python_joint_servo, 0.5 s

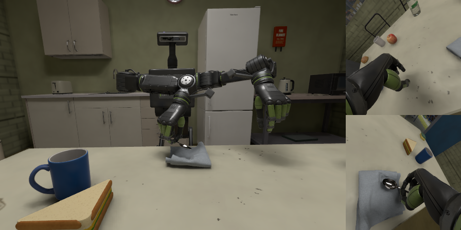R joints 89 -4 -94 70 -125 98 -72, 553 49 797, 0 0 -100, 82 -58 0, 0, tips 17 38 106, 20 52 107, 6 45 64, -10 42 57, -22 42 52. L joints 106 63 -104 98 72 -61 46, 558 340 861, 0 0 -100, -100 -8 0, 15, tips 15 -26 124, 15 -68 126, 7 -44 75, -10 -41 66, -22 -39 59. Torso joints 264. Camera 1056 93 989, -98 -9 -18, -9 100 -2
right.servo_j([1.548, -0.062, -1.638, 1.222, -2.184, 1.706, -1.263])
right.gripper.move(0.000)
right.move_thumb(0.017, 0.038, 0.106)
right.move_index(0.020, 0.052, 0.107)
right.move_middle(0.006, 0.045, 0.064)
right.move_ring(-0.010, 0.042, 0.057)
right.move_little(-0.022, 0.042, 0.052)
left.servo_j([1.847, 1.098, -1.821, 1.710, 1.250, -1.061, 0.796])
left.gripper.move(0.015)
left.move_thumb(0.015, -0.026, 0.124)
left.move_index(0.015, -0.068, 0.126)
left.move_middle(0.007, -0.044, 0.075)
left.move_ring(-0.010, -0.041, 0.066)
left.move_little(-0.022, -0.039, 0.059)
torso.move(0.264)

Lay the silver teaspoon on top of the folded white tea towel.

right.servo_j([1.527, -0.234, -1.650, 1.002, -2.181, 1.714, -1.234])
right.move_thumb(0.018, 0.041, 0.105)
right.move_index(0.020, 0.050, 0.106)
right.move_ring(-0.011, 0.042, 0.057)
left.servo_j([1.848, 1.097, -1.821, 1.711, 1.249, -1.062, 0.798])
left.move_index(0.015, -0.068, 0.125)
left.move_middle(0.007, -0.044, 0.074)
